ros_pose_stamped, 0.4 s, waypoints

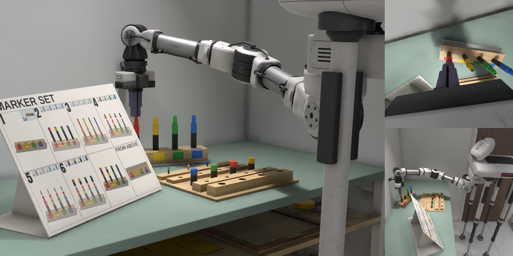R 905 51 158, -1 1 -100, -1 -100 -1, 3. Base. Camera -597 1136 429, 74 -65 -17, -66 -76 1
pose: {position: {x: 0.9055, y: 0.0511, z: 0.1583}, orientation: {x: -1.000, y: 0.005, z: 0.003, w: 0.005}}
gripper: {position: 0.0028}
base: {forward: 0.0000, left: 0.0000, turn_left: 0.000}

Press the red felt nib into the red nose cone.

pose: {position: {x: 0.9056, y: 0.0511, z: 0.1573}, orientation: {x: -1.000, y: 0.005, z: 0.009, w: 0.005}}
gripper: {position: 0.0153}
